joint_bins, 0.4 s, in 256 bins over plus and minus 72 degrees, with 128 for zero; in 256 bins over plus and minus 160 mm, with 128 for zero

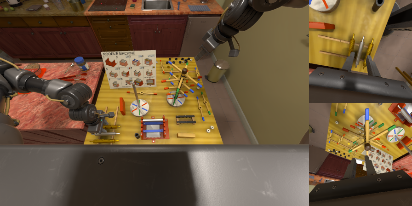R joints 118 39 -105 111 -68 5 118, 569 -222 430, 35 18 -92, -70 71 -12, 26. L joints 86 44 -122 142 -69 -29 -86, 295 289 158, 0 -1 -100, -100 -3 0, 36. Torso joints 934. Base. Head 0 60. Camera 117 0 752, 50 0 -87, 0 -100 0

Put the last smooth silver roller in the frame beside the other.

128 128 128 128 128 128 127 60 116 143 129 116 138 122 98 84 128 128 128 128 128 128
